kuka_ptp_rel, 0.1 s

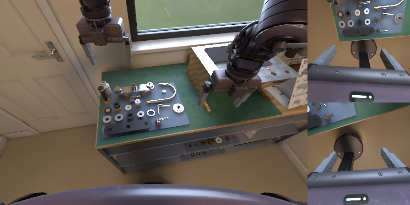R joints -25 137 41 126 -67 36 160, 383 -217 343, 0 0 -100, 0 -100 0, 110. L joints 145 20 -130 91 -75 50 149, 494 138 427, 0 0 -100, 0 -100 0, 110. Torso joints 808. Base. Head 0 53. Camera 120 -3 691, 60 0 -80, 0 -100 0

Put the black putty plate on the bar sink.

R: PTP_REL {A1 0.32, A2 -0.26, A3 0.04, A4 0.40, A5 -0.12, A6 0.00, A7 0.15}
L: PTP_REL {A1 0.25, A2 0.25, A3 0.21, A4 0.48, A5 -0.06, A6 -0.10, A7 0.26}
SET_base({forward 17.8, left -1.2, turn_left 2.06})
